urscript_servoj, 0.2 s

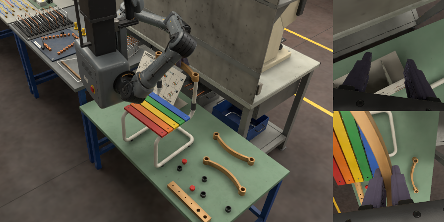R joints 146 24 -115 111 -72 47 -109, 402 -105 537, 0 0 -100, 98 22 0, 15. L joints 106 30 -114 85 -56 4 -56, 640 155 324, 33 -16 -93, -41 -91 1, 55. Torso joints 413. Base. Camera -541 -1407 1593, 42 63 -66, 85 -53 3
servoj([2.5566, 0.4111, -2.0130, 1.9388, -1.2497, 0.8290, -1.9027]) # right
rq_move(215) # right
servoj([1.8551, 0.5226, -1.9924, 1.4843, -0.9825, 0.0776, -0.9847]) # left
rq_move(107) # left
set_torso([0.413])
set_base([0.000, 0.000, 0.0000])

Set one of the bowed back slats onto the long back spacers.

servoj([2.5378, 0.4010, -2.0246, 1.9101, -1.2414, 0.8177, -1.9185]) # right
rq_move(255) # right
